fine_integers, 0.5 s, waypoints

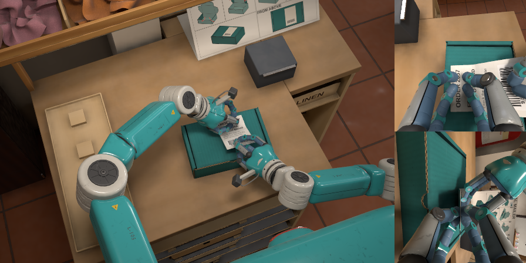R 447 -20 99, 88 26 -41, 46 -70 54, 0, tips 0 -6 123, 7 0 123, 0 7 123, -7 0 123. L 525 -25 86, -5 -64 -77, -75 -49 45, 14, tips 0 14 123, 14 0 123, 0 -14 123, -14 0 123. Base. Camera -1 225 1168, 43 -13 -89, -33 -94 -2
44688,-1994,9937,22271,11088,15847,8,0,-633,12258,722,0,12264,0,715,12276,-684,0,12275,52484,-2539,8593,22461,-10353,3053,1434,0,1350,12342,1368,0,12285,0,-1424,12339,-1386,0,12335,0,0,0

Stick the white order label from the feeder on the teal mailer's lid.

44685,-1967,9933,22266,11096,15855,0,0,361,11657,-281,0,11674,0,-310,11731,566,0,11527,52509,-2540,6900,22449,-10357,3074,1486,0,1351,12340,1398,0,12298,0,-1494,12368,-1390,0,12357,-24,0,-1
